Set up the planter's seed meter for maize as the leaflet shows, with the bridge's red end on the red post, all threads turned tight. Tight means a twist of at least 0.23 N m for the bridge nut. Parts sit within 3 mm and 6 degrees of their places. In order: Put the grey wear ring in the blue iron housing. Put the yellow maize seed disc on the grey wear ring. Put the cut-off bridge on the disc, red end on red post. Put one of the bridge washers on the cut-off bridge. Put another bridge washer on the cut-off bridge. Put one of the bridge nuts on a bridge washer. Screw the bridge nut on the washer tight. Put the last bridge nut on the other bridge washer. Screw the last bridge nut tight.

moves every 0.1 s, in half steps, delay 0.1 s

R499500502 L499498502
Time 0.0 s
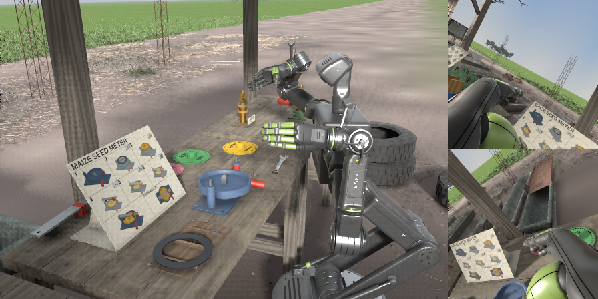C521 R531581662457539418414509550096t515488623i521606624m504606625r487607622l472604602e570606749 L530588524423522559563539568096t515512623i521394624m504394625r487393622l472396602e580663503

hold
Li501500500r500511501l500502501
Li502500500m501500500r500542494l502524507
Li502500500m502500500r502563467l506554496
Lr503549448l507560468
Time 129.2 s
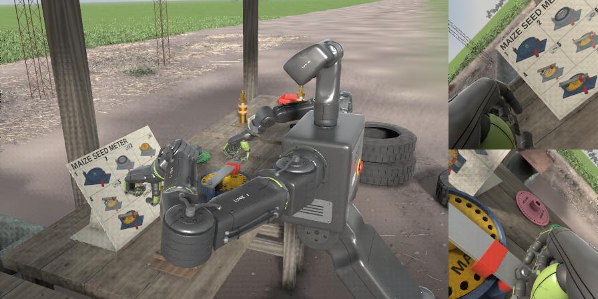C521 R503652630492600503404492525013t518527606i517567608m507544574r490540566l478539559e604596634 L437627496476597509583525450015t517474606i517431608m506457574r490460566l478461560e478595402

R500500500500434500500
R498498499500432500500
R499498497500430500500
R499498497500428500500
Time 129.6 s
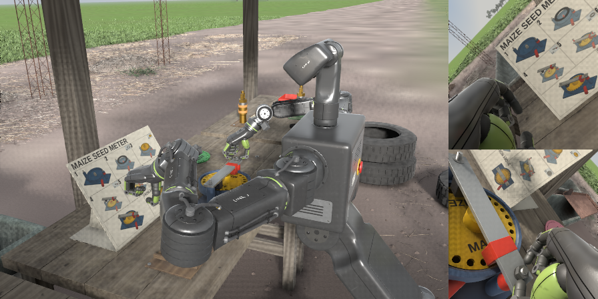C521 R503652630492600498403492477013t518527606i517567608m507544574r490540566l478539559e604596634 L437627496476597509583526450015t517474606i517431608m506457574r490460566l478461560e478595403

R497498495500418500500
R498496493499408502500
R498496493499402502500
R499498496500398500500
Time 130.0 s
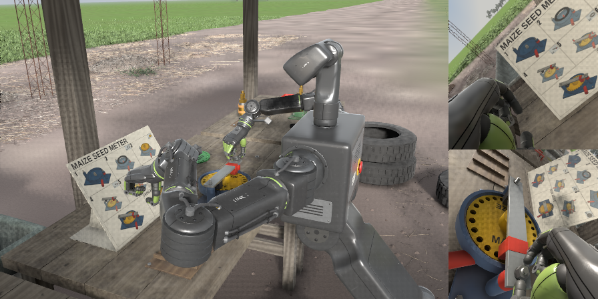C521 R503652629495600493435491424013t518527606i517567608m507544574r490540566l478539559e592593637 L437627496476597509583525450015t517474606i517431608m506457574r490460566l478461560e478595403

R500498494500398500500
R500498494500400500500t500505500i501495500
R502498494500416500500e411494489
R503498497501438498500i500495500
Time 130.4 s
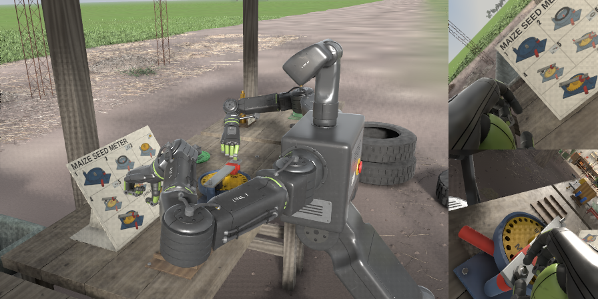C521 R502652628500600491503491400010t518529606i518564608m507544574r490540566l478539559e570593638 L436627496476597509583525450015t517474606i517431608m506457574r490460566l478461560e478595403

R504498499503464499500t500498500i500495500
R503498499t500499499i500499499m500500499
Rt500503498i501496497m500500497r500500498l501500499
Rt500508496i501493495r500500497l501500497
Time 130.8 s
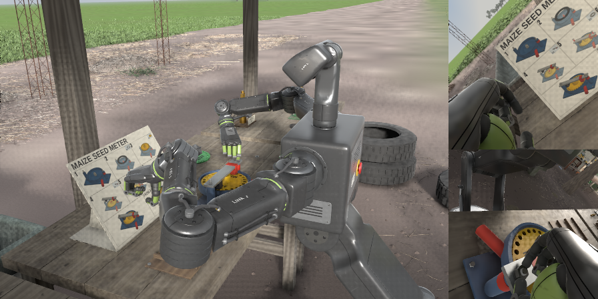C521 R503652628502600491525491404007t518530606i518561608m507544574r490540566l478539559e561592636 L436627496476597509583525450015t517474606i517431608m506457574r490460566l478461560e478595402

R502498501500504500500m500500497r500500497
R502498501500524500500t501508497i502491496m500500497r500500497l501500497
R502498501500548500500m500500497r500500497
R502498501500574500500m500500497r500500497l500500498
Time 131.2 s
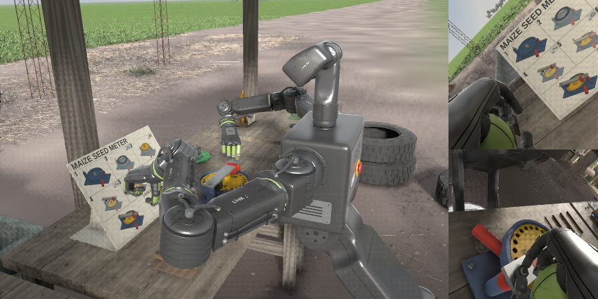C521 R502652628501600491513491401005t518532606i518560607m507544570r490540562l479539556e563592637 L436627496476597509583525450015t517474606i517431608m506457574r490460566l478461560e478595402

R504500501500592500500t500509496i501490495m500500497r500500497l500500498e599502508
R504500501500600500500i501489495m500500497l500500498
R504500501499604502500m500500497r500501498l500501498
R504500501499602502500m500500497r500501498
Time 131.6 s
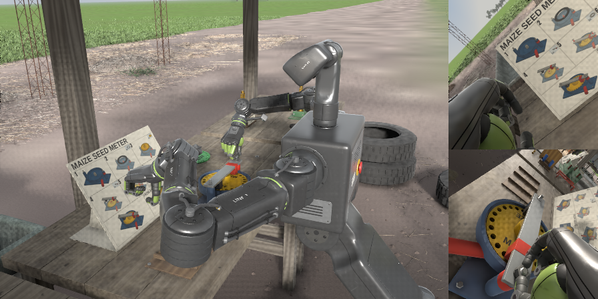C521 R502652629496600493448492415004t518532606i518560607m507544566r490540559l479540553e582593638 L437627496476597509583525450015t517474606i517431608m506457574r490460566l478461560e478595402

R504500501500596500500
R504500499500586500500m500501498r500501499l500501499
R504500499502576501500
R503500499502570501500
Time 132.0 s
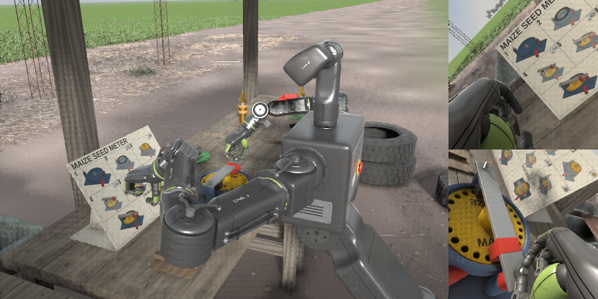C521 R503652630492600497406492466004t518533606i518560608m507545563r490541557l478541552e601596635 L437627496476597509583525450015t517474606i517431608m506457574r490460566l478461560e478595403

R503500499500568500500r499501499l500501499
R503500499499566502500
R503500499500566500500
R503500497500570500500
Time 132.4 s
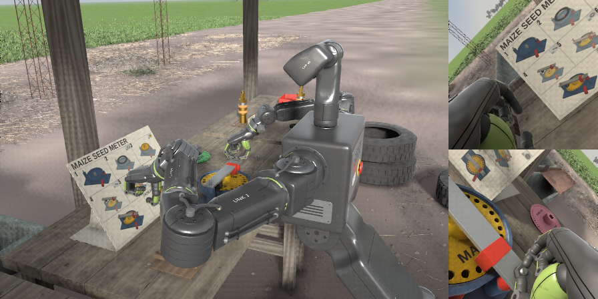C521 R503652630491600501402491515005t518533606i518560608m507545562r490542556l478542551e606597634 L437627496476597509583525450015t517474606i517431608m506457574r490460566l478461560e478595403

R501498498502576501500
R501498498502582501500
R501498498500592500500e411474519
R501498498500600500500
